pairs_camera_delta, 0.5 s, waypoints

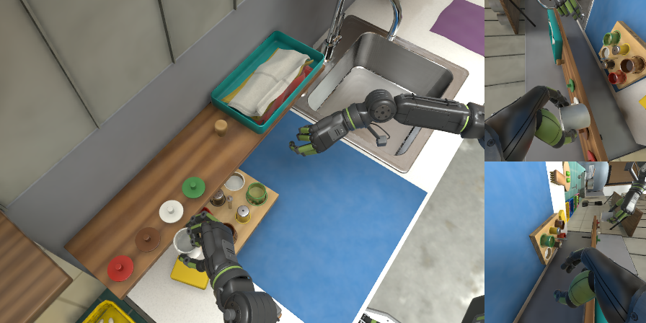R 160 -62 1016, -61 -7 79, -58 71 -39, 43, tips 15 18 125, 24 75 125, 6 76 125, -10 40 66, -21 39 60. L -104 160 740, -77 7 63, -25 88 -41, 45, tips 15 -16 124, 24 -76 125, 6 -77 125, -10 -43 56, -22 -42 51. Base. Camera 1038, 0 -48 -88

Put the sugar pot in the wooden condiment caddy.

R: position x=+1 y=+0 z=+1 grip=+1 thumb thumb_x=+0 thumb_y=+0 thumb_z=+0 index index_x=+0 index_y=+0 index_z=+0 middle middle_x=+0 middle_y=+0 middle_z=+0 ring ring_x=+0 ring_y=+0 ring_z=-1 little little_x=+0 little_y=+0 little_z=+0 | L: position x=+117 y=-61 z=+142 rotation rx=+0.0 ry=+5.1 rz=+9.2 grip=-15 thumb thumb_x=+1 thumb_y=-18 thumb_z=-3 index index_x=-1 index_y=+10 index_z=-2 middle middle_x=+0 middle_y=+7 middle_z=-2 ring ring_x=+0 ring_y=+0 ring_z=+1 little little_x=+0 little_y=+0 little_z=+0 | base forward=+0 left=+0 turn_left=+0.0
